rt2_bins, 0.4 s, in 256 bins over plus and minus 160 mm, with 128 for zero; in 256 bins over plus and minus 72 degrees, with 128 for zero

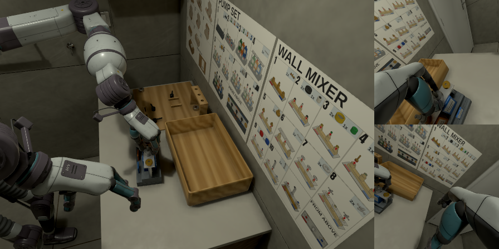R 613 -354 1211, 1 0 -100, 100 0 1, 119, tips 21 -14 152, 30 130 154, 6 130 154. L 698 -51 1034, -1 2 -100, -88 47 1, 13, tips 22 -35 153, 23 -83 155, 9 -54 82. Camera 765 -637 1711, 10 72 -69, 99 -11 2

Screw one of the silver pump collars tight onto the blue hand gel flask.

0 128 128 128 128 128 128 0 128 128 128 128 128 128 128 128 128 128 128 128 128 128 93 255 127 132 128 127 124 129 128 127 127
